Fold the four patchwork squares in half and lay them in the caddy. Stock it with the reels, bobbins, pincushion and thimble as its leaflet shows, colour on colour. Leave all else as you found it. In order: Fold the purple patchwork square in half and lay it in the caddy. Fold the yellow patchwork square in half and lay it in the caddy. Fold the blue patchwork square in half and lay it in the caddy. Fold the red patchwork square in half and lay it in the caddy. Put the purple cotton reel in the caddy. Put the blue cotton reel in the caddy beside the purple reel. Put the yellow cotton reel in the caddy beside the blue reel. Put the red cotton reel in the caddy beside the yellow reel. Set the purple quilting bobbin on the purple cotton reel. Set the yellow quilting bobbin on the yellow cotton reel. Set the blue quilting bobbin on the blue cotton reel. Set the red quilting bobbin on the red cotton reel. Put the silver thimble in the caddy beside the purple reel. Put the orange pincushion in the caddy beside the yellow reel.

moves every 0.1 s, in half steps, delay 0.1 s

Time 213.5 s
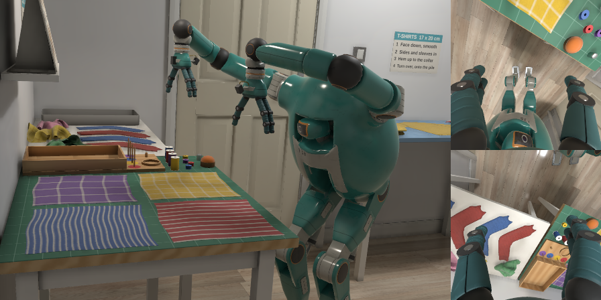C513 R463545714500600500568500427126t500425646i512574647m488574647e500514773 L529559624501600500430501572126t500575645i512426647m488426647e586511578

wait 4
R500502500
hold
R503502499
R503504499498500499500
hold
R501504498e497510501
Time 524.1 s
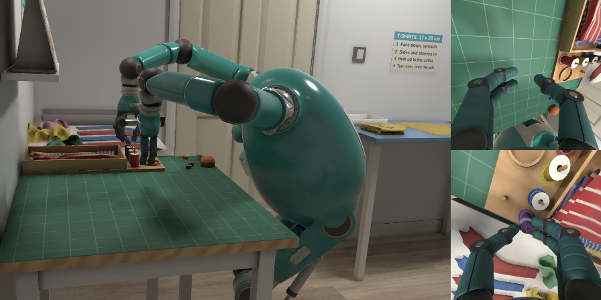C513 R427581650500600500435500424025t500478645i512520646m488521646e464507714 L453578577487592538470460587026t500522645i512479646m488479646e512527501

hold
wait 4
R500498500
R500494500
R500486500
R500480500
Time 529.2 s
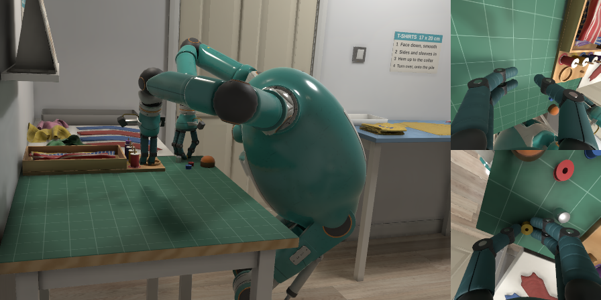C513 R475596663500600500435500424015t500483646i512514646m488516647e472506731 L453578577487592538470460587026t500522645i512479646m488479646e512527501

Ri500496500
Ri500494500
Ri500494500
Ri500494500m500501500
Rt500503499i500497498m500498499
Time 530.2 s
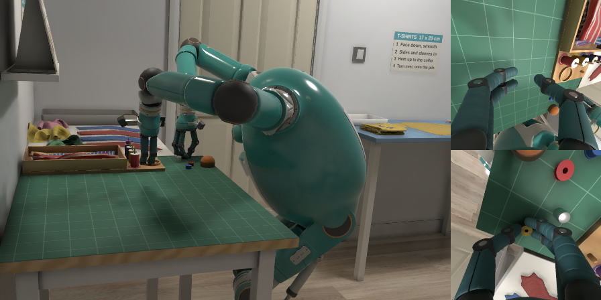C513 R475596663500600500435500424008t500485645i512506646m488515647e472506731 L453578577487592538470460587026t500522645i512479646m488479646e512527501

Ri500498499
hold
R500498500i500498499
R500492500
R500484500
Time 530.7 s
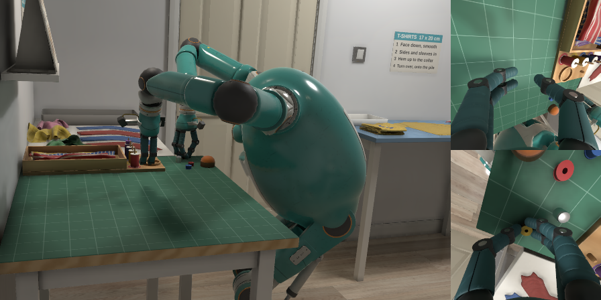C513 R475595663500600500435500424009t500485645i512506646m488515647e472505732 L453578577487592538470460587026t500522645i512479646m488479646e512527501

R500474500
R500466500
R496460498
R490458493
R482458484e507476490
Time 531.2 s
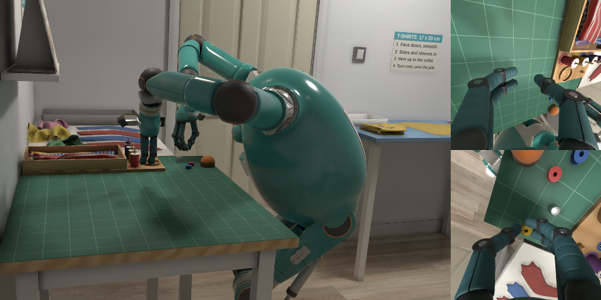C513 R474586663500600500435499424009t500485645i512506646m488515647e475502733 L453578577487592538470460587026t500522645i512479646m488479646e512527501

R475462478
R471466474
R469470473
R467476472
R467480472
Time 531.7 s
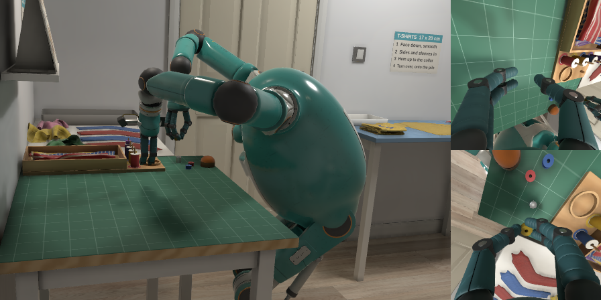C513 R466576655500600500435500424009t500485645i512506646m488515647e474497727 L453578577487592538470460587026t500522645i512479646m488479646e512527501

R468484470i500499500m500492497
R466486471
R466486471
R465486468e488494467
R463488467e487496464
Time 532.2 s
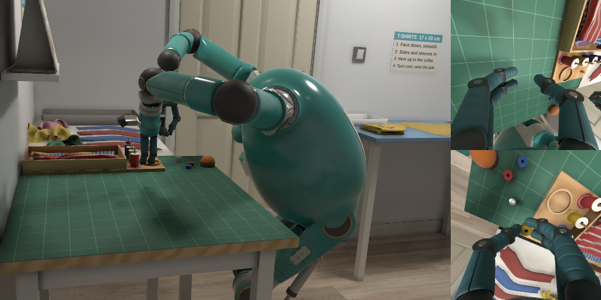C513 R457572647500600500435500424009t500485645i512507646m488515647e471497719 L453577577487592538470460587026t500522645i512479646m488479646e512527501

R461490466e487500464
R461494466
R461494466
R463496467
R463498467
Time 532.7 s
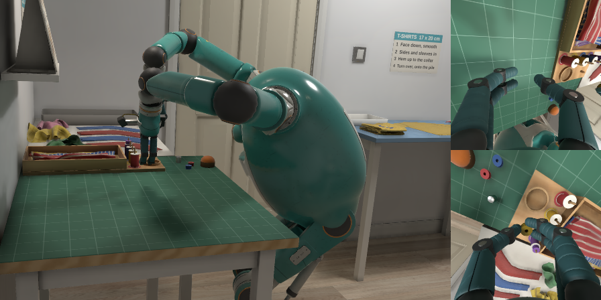C513 R447570637500600500435500424009t500485645i512507646m488515647e467498709 L453578577487592538470460587026t500522645i512479646m488479646e511527501

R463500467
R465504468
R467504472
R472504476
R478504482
